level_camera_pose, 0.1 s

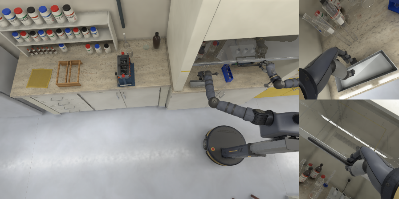R 915 1217 779, -34 53 78, -20 -85 49, 0, tips 14 40 123, 21 52 126, 4 47 121, -12 47 122, -28 49 109. L 551 1613 851, 2 98 -21, 8 -21 -98, 29, tips 15 -24 125, 24 -67 126, 7 -69 126, -10 -40 66, -22 -39 60. Base. Camera 1690, -1 93 36, 100 1 0
R729804445466553578480415549000t500500500i500500500m500500500r500500500l500500500 L638903463502598479508479402029t500500500i500500500m500500500r500500500l500500500 B500500500

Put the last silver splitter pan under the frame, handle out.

R728804444466553578479415549000t502528486i498478490m500499499 L637902465502598479508479402026t500498499m500502499r500500501
